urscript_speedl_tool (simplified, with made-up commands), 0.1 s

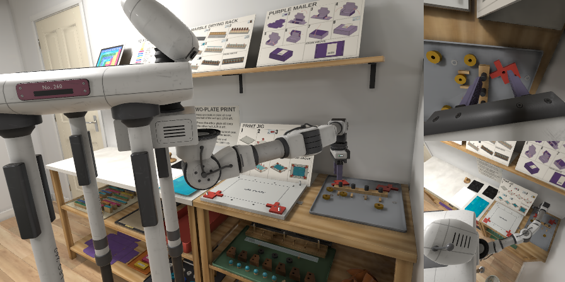R 535 461 1119, 3 100 2, 24 -2 97, 56. Base. Camera 1326, -2 23 97, 100 7 0

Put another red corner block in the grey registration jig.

speedl(in_tool([-0.045, 0.024, 0.013, -0.30, -0.22, -1.67]), a=5)
rq_move(102)
set_base([0.000, 0.000, 0.00])
